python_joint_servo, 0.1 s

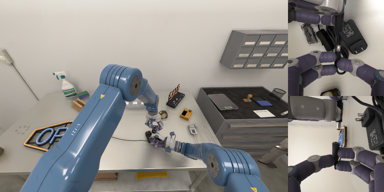R joints 88 -22 58 103 -79 22, 536 202 965, -9 100 -4, 10 -3 -99, 2, tips 0 -10 128, 12 10 130, -12 7 130. L joints 122 2 83 11 -37 -91, 612 206 960, 3 -13 -99, -16 98 -13, 0, tips 0 10 129, 12 -8 130, -12 -6 130. Torso joints 821. Camera 158 41 1597, 70 38 -61, 47 -88 -1
right.servo_j([1.540, -0.385, 1.017, 1.803, -1.382, 0.389])
right.gripper.move(0.002)
right.move_thumb(0.000, -0.010, 0.128)
right.move_index(0.012, 0.010, 0.130)
right.move_middle(-0.012, 0.007, 0.130)
left.servo_j([2.136, 0.029, 1.452, 0.195, -0.651, -1.591])
left.gripper.move(0.000)
left.move_thumb(0.000, 0.010, 0.129)
left.move_index(0.012, -0.008, 0.130)
left.move_middle(-0.012, -0.006, 0.130)
torso.move(0.821)

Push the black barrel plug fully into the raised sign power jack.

right.servo_j([1.538, -0.385, 1.014, 1.802, -1.381, 0.391])
right.gripper.move(0.000)
right.move_thumb(0.000, 0.005, 0.117)
right.move_index(0.012, -0.004, 0.122)
right.move_middle(-0.012, -0.007, 0.122)
left.servo_j([2.165, 0.026, 1.513, 0.206, -0.622, -1.603])
left.move_thumb(0.000, -0.006, 0.117)
left.move_index(0.012, 0.007, 0.122)
left.move_middle(-0.012, 0.006, 0.122)
